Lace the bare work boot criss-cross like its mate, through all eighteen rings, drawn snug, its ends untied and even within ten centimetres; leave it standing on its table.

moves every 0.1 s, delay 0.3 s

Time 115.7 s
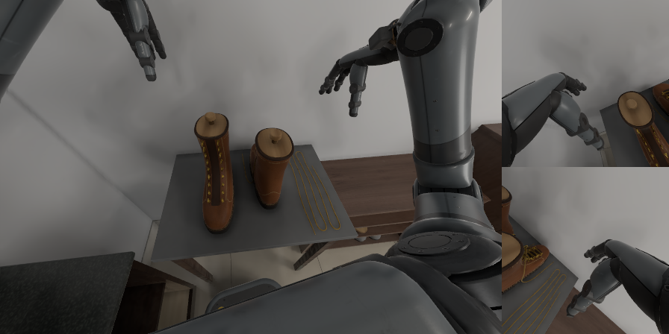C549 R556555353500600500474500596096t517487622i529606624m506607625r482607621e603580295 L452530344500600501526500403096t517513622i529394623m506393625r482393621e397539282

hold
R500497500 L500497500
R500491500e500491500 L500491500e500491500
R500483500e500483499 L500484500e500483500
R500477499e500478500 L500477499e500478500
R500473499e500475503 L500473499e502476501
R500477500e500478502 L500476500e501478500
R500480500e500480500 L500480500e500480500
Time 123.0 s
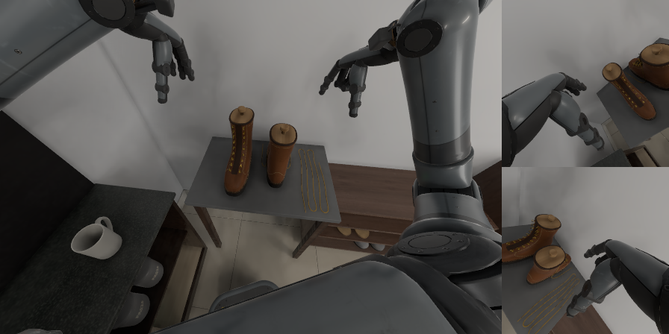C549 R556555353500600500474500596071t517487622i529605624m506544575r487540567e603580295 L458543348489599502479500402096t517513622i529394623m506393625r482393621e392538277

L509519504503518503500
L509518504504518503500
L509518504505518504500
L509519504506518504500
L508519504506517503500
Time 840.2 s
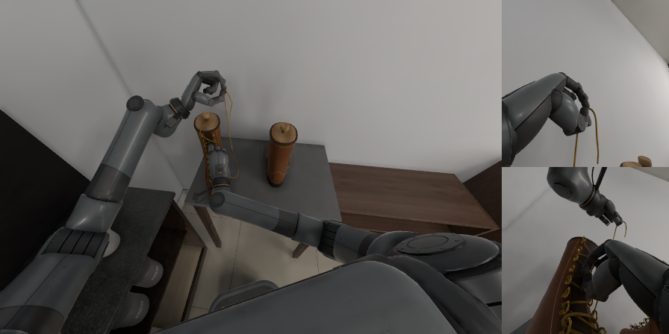C549 R465618370479530593510406532000t515542608i524549609m506544566r487542558e557618284 L481559377596518521496583445000t517461608i524450608m506456565r487458558e410595274

Rt502502499i500500499m500500501r500500501
Rm500500504r500499504
Rm500500506r500499505
Rt502503499i500498499
hold
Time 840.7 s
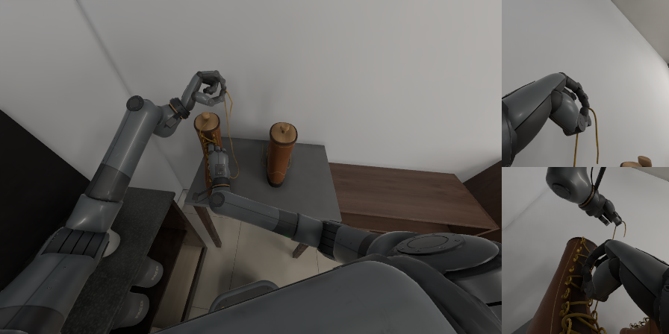C549 R465618370479529593511406532000t516542608i524550609m506544566r487542559e557618284 L481559377596519521496583445000t517461608i524450608m506456565r487458558e410595274

hold
Rt501502499i500498499
Rt501501499i500499499r500500501
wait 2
Rt501502499i500498499
Rm500500499r500500499
hold
Ri500499499
Rr500500499
hold
Rm500500499
Rt501502499r500500499
Rm500500499
Rm500500499
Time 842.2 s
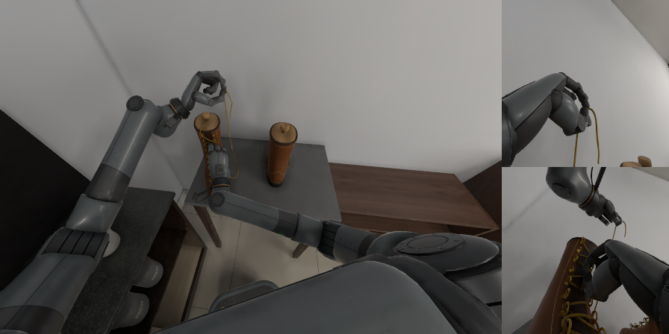C549 R465618370479529593511406532000t516542608i524551609m506544570r487541562e557618284 L481559377596519521496583445000t517461608i524450608m506456565r487458558e410595274

Rt501501499
R499499498i500499499
R499498496
R498498495t501501499
R498498495
R498498495
R498498495
R498498495
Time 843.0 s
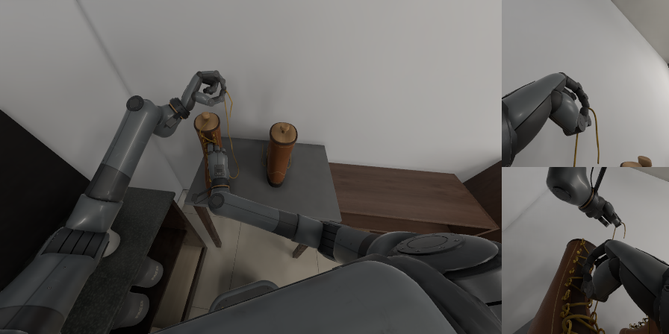C549 R464618369479529593511406532000t516541607i524551609m506544569r487541562e556618284 L481559377596519521496583445000t517461608i524450608m506456565r487458558e410595274

R498498495
R497499495
R496500495
R496500496
R496500496
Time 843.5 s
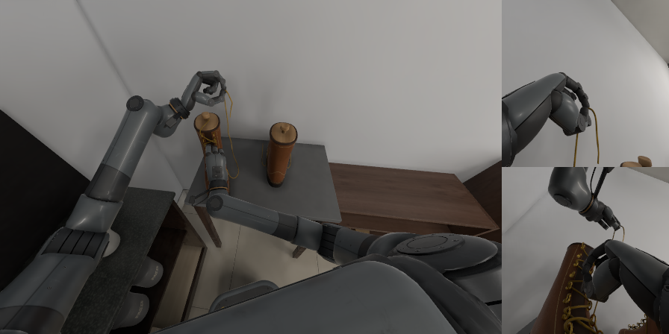C549 R463617366479529593511406532000t516541607i524551609m506544569r487541562e556618283 L481559377596519521496583445000t517461608i524450608m506456565r487458558e410595274

R496500496
R496500496
R495501497
R495501497
R496501498
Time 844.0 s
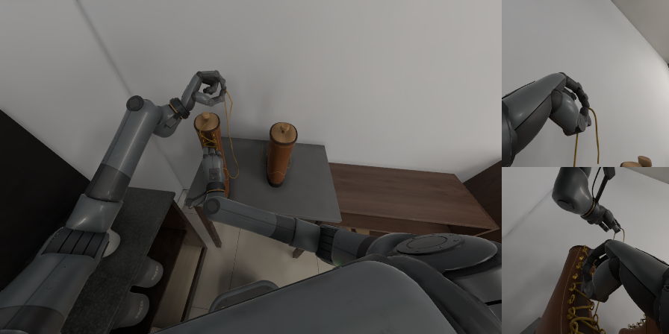C549 R461617364479529593511406532000t516541607i524551609m506544569r487541562e555619282 L481559377596518521496583445000t517461608i524450608m506456565r487458558e410595274

R497502498
R498501499
hold
hold
R501496497502498499500
